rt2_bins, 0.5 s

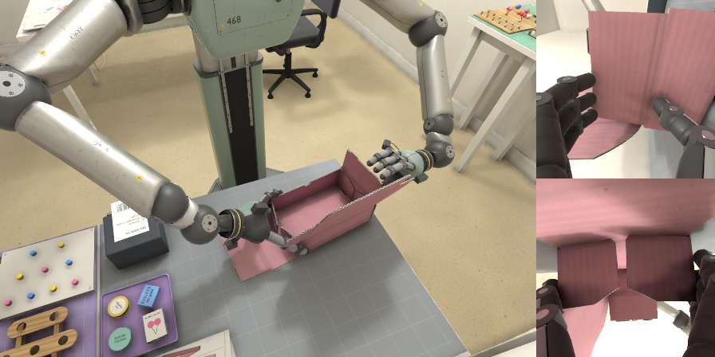R 509 -108 48, 1 82 -57, -100 2 1, 126, tips 0 -82 142, 23 78 144, 0 79 144, -23 77 145. L 528 119 101, 3 -99 11, -1 -11 -99, 62, tips 0 39 145, 23 -41 147, 0 -40 146, -23 -40 146. Base. Camera 846 -313 686, -58 27 -77, 45 89 -2

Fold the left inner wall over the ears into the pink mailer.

0 128 128 128 128 128 128 0 128 128 128 128 128 128 128 128 128 128 128 128 129 122 124 170 130 127 143 128 132 129 128 128 128 128 128 128 128 128 128 128 128 128
